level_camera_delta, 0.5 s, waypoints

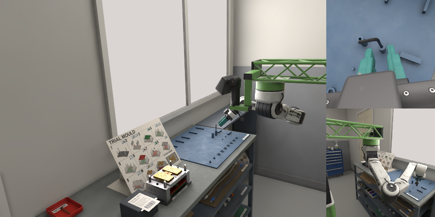R 382 618 1753, -70 71 8, 11 -1 99, 24. Base. Camera 717, -2 26 96, 100 6 0

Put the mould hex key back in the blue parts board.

R476525503500500500500 B500500500
